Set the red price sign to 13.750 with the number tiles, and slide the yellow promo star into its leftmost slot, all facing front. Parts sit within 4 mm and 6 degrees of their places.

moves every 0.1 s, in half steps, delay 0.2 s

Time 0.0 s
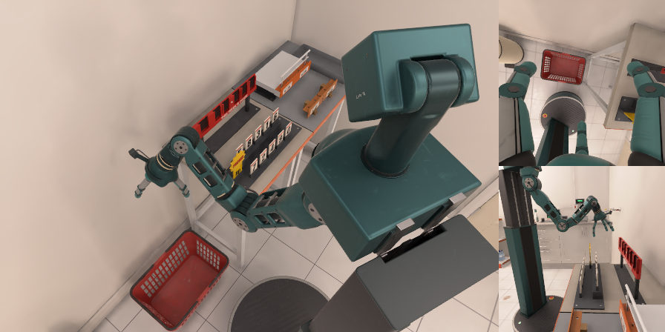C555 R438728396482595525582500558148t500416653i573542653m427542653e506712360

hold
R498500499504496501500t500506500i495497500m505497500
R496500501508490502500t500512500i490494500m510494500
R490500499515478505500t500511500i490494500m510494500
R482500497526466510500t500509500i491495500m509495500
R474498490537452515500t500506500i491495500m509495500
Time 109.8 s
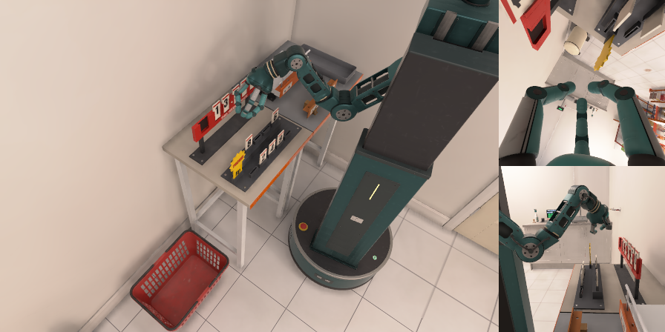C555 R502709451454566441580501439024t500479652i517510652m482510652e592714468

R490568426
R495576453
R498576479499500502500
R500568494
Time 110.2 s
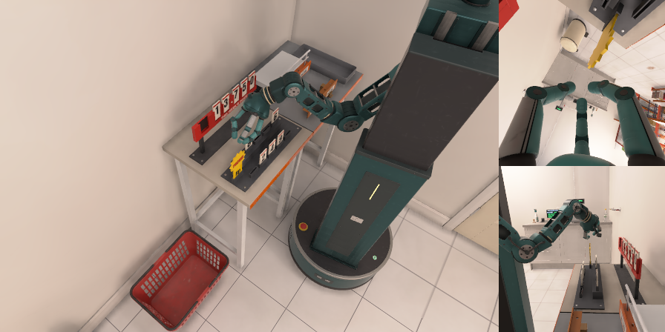C555 R499720432454565439580500440024t500479652i517510652m482510652e596718459

R500554500
R501538502
R499524502
R500512500
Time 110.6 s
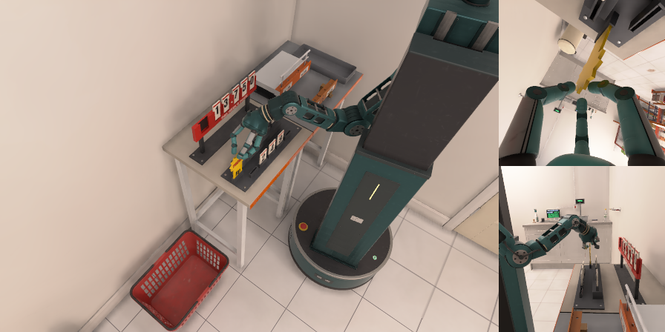C555 R499735429454564439580500440024t500479652i517510652m482510652e601721458

hold
hold
hold
R500500500t500504500i497498500m504498500
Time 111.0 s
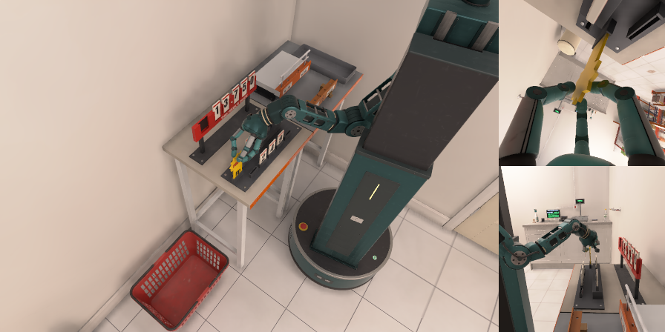C555 R499738429454564439580500440024t500479652i517510652m482510652e602722458

R500502500
Rt500504500m504497500
Rt500504501i497498501m504497500
Rt500504501i497498501m504497500
Rt500504500i496498500m505497500
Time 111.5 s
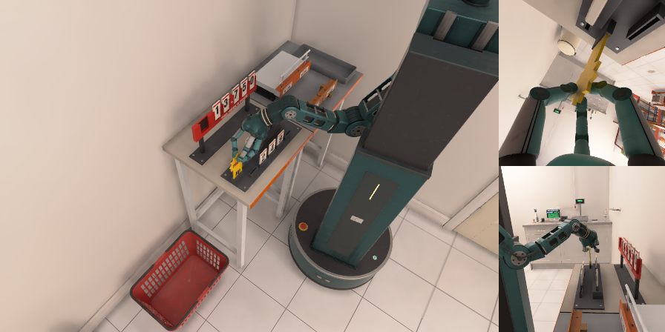C555 R499739429454564439580500440016t500484652i515508652m486508653e602722458

Rt500506500i495497500m505497500
Rt500501500i495497500m505497500
Rt500501499i499500499m506497499
R500498500t500504498i497498498m504498498
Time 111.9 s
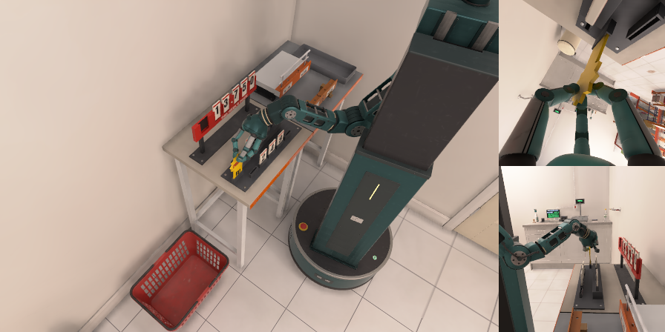C555 R499739429454564439580500440009t500487654i511506653m489506654e602722458

R500486500t500512495i490494494m510494493
R500468500t500518491i483490489m517490488
R500450500t500521489i479488486m522487484
R497436503i481489487m520488485
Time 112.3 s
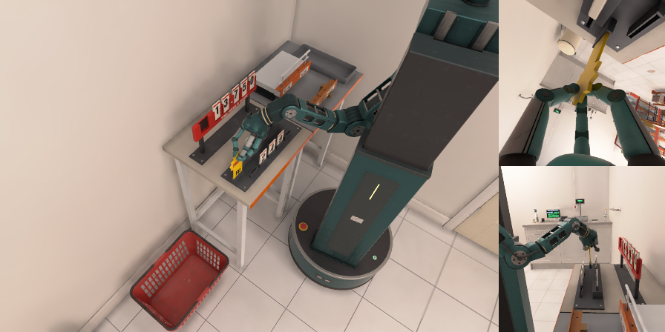C555 R499737429454564439580500440004t500487653i508505652m492504653e602722458

R487420515i483490488
R475412528m519489486
R461412539500502500500
R450418548
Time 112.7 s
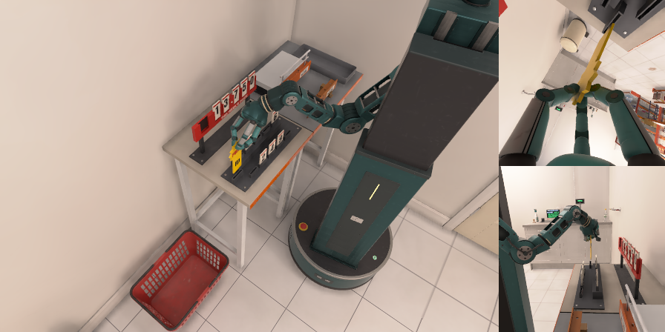C555 R497722432453564439580501439002t500487653i506504651m494504652e597718458

R444424554501502502500
R443430558
R443434560501502502500i484489489m518488487
R440438563i484489489m518488487
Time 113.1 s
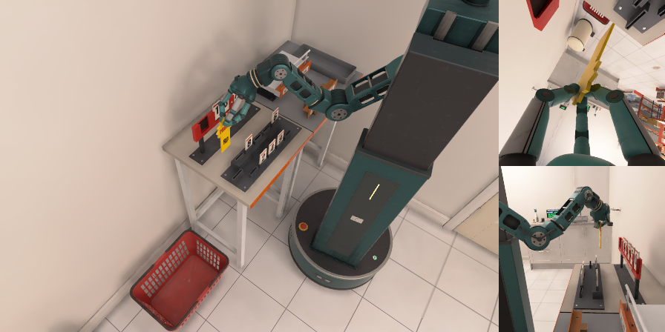C555 R486704442452564440579501439002t500487653i506504651m494504652e583707463

R443448560502504501500t500521488i484489489m518488486
R447458553i485489489m518488486
R458472544i485489489m518487486
R469484535i485489489m518487487
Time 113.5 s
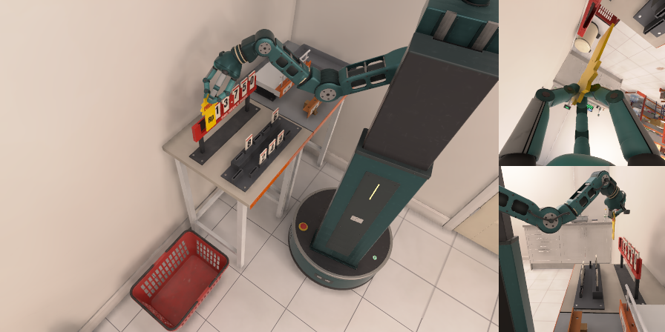C555 R473692455451565441578502437002t500487653i506504651m494504652e572691470

R482496520i485489489m517487487
R491506510i485489489m517487487
Ri485489489m517487487
R500502500499500502500i485489489m517487487
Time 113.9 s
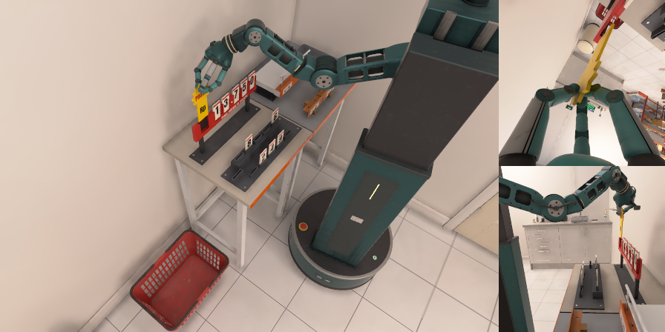C555 R467690462451565442578502437002t500487653i506504651m494504652e568681474

Ri486488489m517487487
R500500500t500522488i486488490m517486487
Ri486488490m517486487
Ri486488489m517486486
R501502498502502499500i486488489m517486486
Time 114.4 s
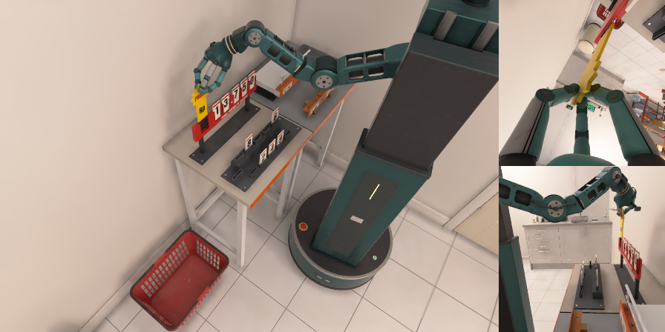C555 R467690462450564442578503437002t500488653i506504651m494504652e568682474

R501506496t500522487i486488489m516486486
R501512496i486488489m516486486
R500516500i486488489m516486487
R499520502i487488489m516486487
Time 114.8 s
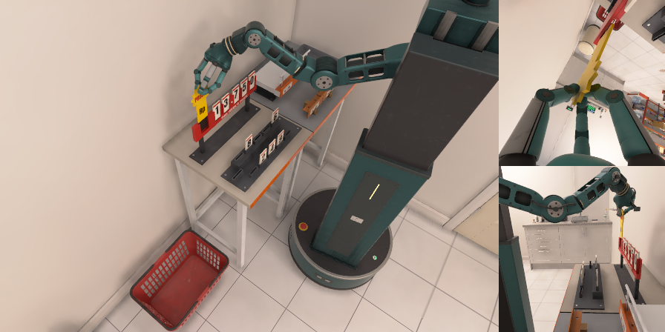C555 R467691461450565443577503436002t500488653i506504651m494504652e568682474

R499524502i487488490m516485487
R500534500i487488490m516485487
R500542500i487488490m516485487
R500542500i487488490m516485487
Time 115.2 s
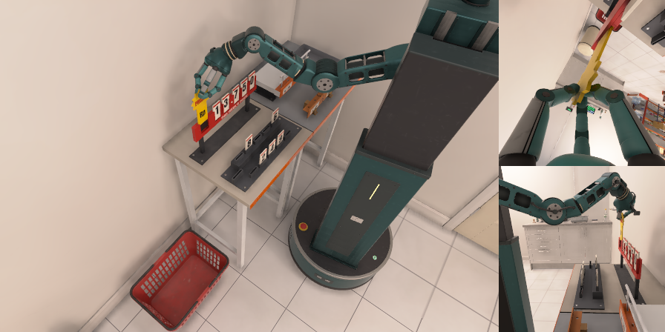C555 R467696462450565443577503436002t500488653i506504651m494504652e569684474

R500536500i487488490m515485487
R502528501i487488490m515485487
R502516501i488488490m515485487
Ri488488490m515485487
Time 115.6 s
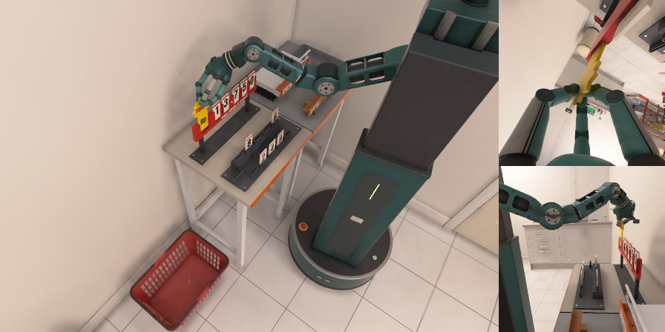C555 R467705462450565443577503436002t500488653i506504651m494504652e571688473

R501502498t500523487i488488491m515485488
Ri488488491m515485488
Ri488487491m515485488
Rt500518490i491491493m512489491
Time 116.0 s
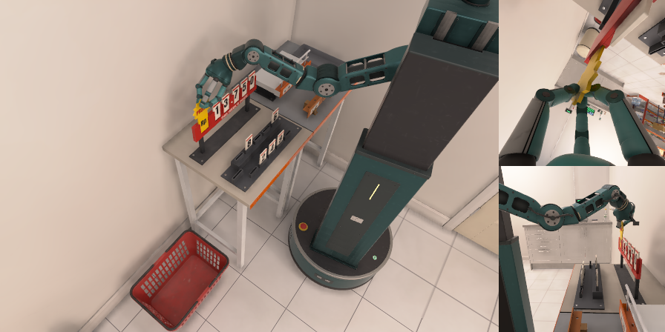C555 R467706462450565443577503436002t500488653i506504651m494504652e571689473

R500498500t500506497i497497498m504496497
R500496500t500499500i501500500m499500500
Rt500499500
R500496500t500499500i502501500m499501500
R500486500t500499499m498501499
R502470501t500496499i506503500m493504500
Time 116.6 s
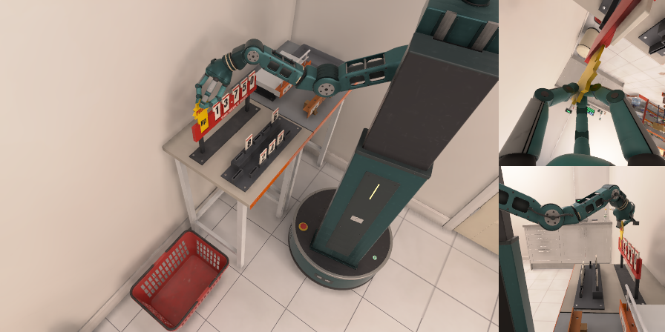C555 R467706461450565443577503436005t500485654i508504652m492504652e571689473

R504454501t500490498i511507500m487508499
R510444501t500486499i515509501m484509501
R534448506t500488500i514508501m487508501
R559460511
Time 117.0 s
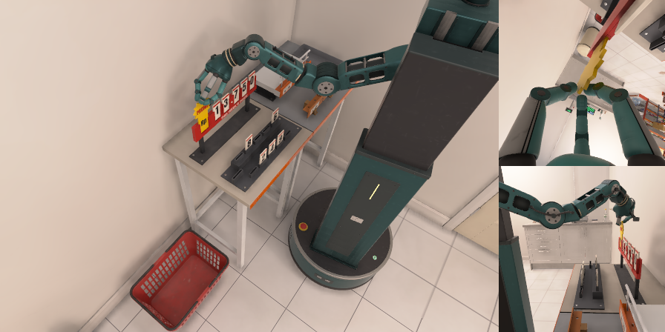C555 R467700462450565443577503436016t500481653i512507651m487508652e570687473

R581476514t500498500
R594488513
R598498514
R596504514
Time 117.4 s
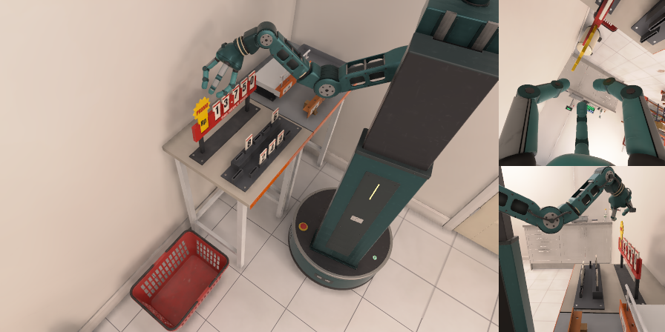C555 R478691464450565443577504436044t500469653i526515652m474515653e574692475

R590510514
R580512513
R566510511
R550508506
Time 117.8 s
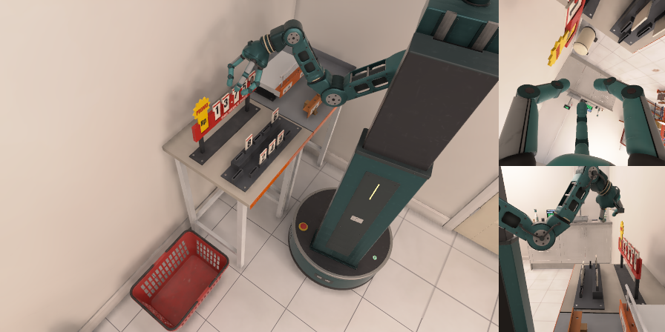C555 R499691467449565443577504436044t500469652i526515652m474515653e583704477

R534506504
R522504502
hold
R502502501
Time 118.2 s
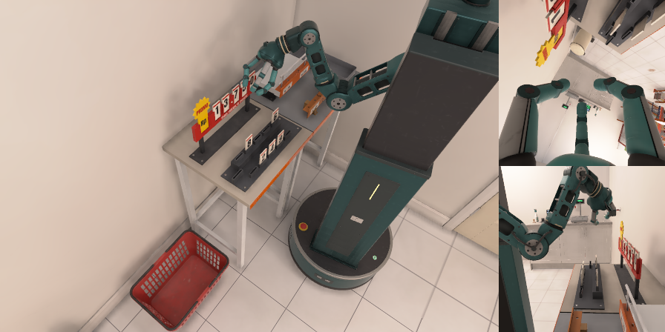C555 R510693468450565443577503436044t500469652i526515652m474515653e589710479

hold
hold
hold
hold
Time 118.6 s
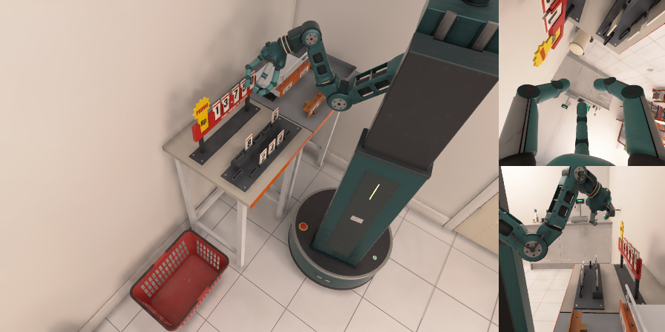C555 R511693469450565443577503436044t500469652i526515652m474515653e590710479

hold
hold
hold
hold
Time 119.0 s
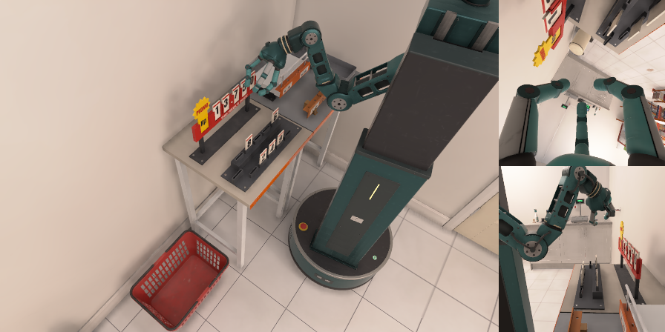C555 R511693469450565443577503436044t500469652i526515652m474515653e590710479

hold
hold
hold
hold
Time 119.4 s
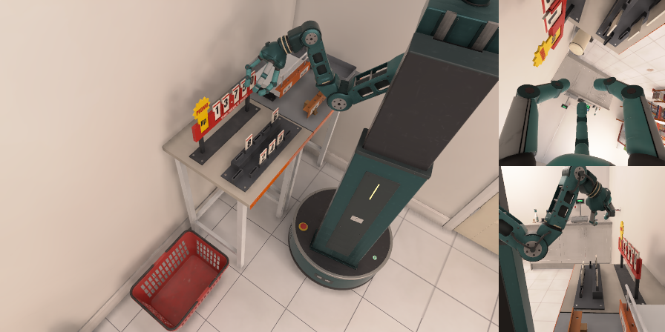C555 R511693469450565443577503436044t500469652i526515652m474515653e590710479

done
